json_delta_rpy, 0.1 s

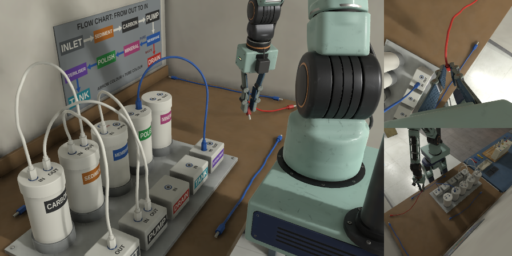R 305 -365 152, 9 -10 -99, -68 -73 1, 14. Base. Camera -51 606 626, 43 -77 -48, -87 -50 1

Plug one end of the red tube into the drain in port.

{"arm": {"position": {"x": -12.4, "y": 2.3, "z": 3.0}, "rotation": {"roll": -0.9, "pitch": -1.5, "yaw": 5.1}, "grip": 0.00}}
